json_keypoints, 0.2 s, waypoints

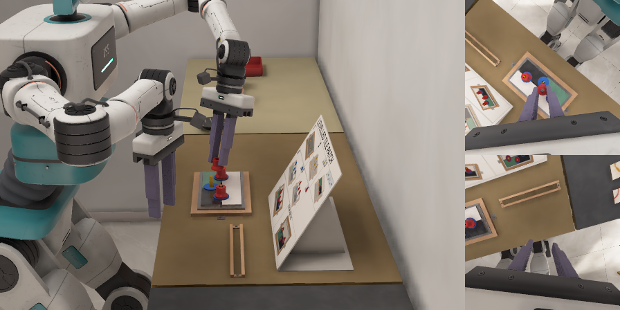R 295 -198 112, 0 0 -100, -33 -95 0, 51. L 378 106 88, -15 -21 -97, -81 58 0, 21. Base. Camera 578 -1612 822, -9 92 -39, 100 9 -1
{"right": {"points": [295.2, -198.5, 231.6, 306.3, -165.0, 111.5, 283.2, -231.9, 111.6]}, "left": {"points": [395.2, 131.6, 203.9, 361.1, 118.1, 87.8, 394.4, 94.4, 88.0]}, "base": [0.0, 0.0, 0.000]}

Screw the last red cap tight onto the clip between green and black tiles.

{"right": {"points": [295.4, -199.0, 231.1, 306.8, -165.6, 111.0, 283.2, -232.3, 111.1]}, "left": {"points": [378.5, 122.2, 202.6, 350.7, 100.4, 86.9, 378.8, 87.0, 86.8]}, "base": [-0.6, 0.0, 0.000]}
